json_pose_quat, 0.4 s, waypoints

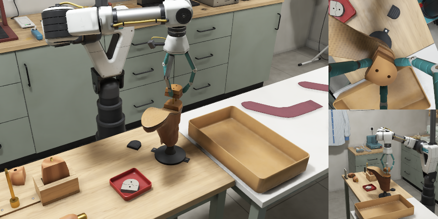R 490 64 271, 1 0 -100, -56 83 -1, 47, tips 0 -29 199, 26 15 199, -26 16 199. Camera 1449 -531 862, -74 43 -51, 49 87 1
{"arm": {"position": [0.490, 0.064, 0.271], "rotation": [0.002, -0.294, 0.956, -0.002], "gripper": 0.047, "thumb": [0.000, -0.029, 0.199], "index": [0.026, 0.015, 0.199], "middle": [-0.026, 0.016, 0.199]}}

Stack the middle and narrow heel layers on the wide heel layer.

{"arm": {"position": [0.490, 0.064, 0.265], "gripper": 0.032, "thumb": [0.000, -0.014, 0.195], "index": [0.006, 0.004, 0.193], "middle": [-0.004, 0.003, 0.192]}}
